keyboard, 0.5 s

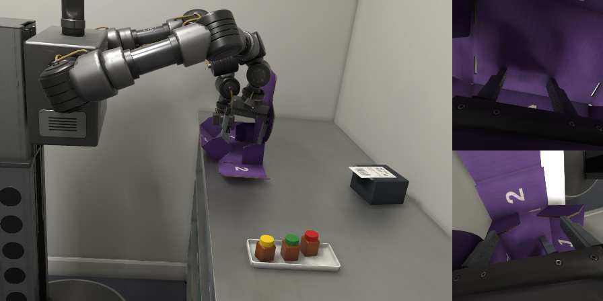R 98 448 1343, -12 99 5, -99 -12 -7, 107. L 53 528 1473, 6 100 0, 7 0 -100, 70. Base. Camera 543, 4 35 94, 99 -11 0

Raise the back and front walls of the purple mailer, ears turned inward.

R> x2 L> a7 r108 w10 j1 x56
